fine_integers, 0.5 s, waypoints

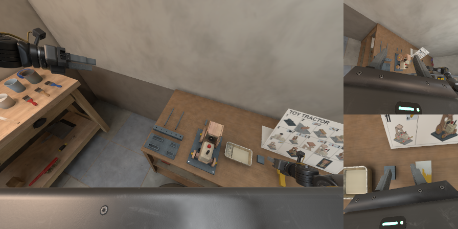R 331 -619 849, 55 -15 -82, -26 -97 0, 51. L 559 314 1334, 43 -75 -50, -43 -66 61, 70. Base. Head 0 55. Camera 123 0 1623, 57 0 -82, 0 -100 0
33073,-61906,84893,28979,-3749,9126,5144,55850,31425,133436,21728,-2821,7721,7000,0,0,0,-18,9592

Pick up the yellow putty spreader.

33187,-61879,84924,28975,-3751,9140,5144,55739,31469,133428,21729,-2816,7729,7000,27,-2,-1569,-25,9590
